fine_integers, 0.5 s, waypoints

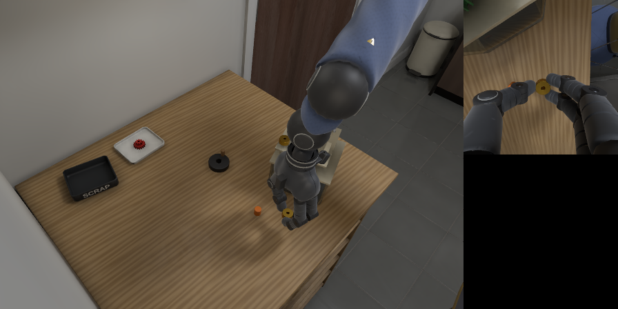R 550 -4 76, 0 0 -100, -95 32 0, 15, tips 0 -19 176, 15 18 178, -15 18 178. Base. Camera 386 428 754, 41 -53 -74, -77 -63 3
54958,-449,7617,18337,-25476,20,1455,0,-1874,17611,1517,1840,17820,-1517,1820,17776,0,0,0

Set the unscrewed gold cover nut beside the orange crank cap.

54967,-102,2698,14893,-27712,40,88,0,-1052,17301,1517,1048,17616,-1517,1400,17653,18,22,3
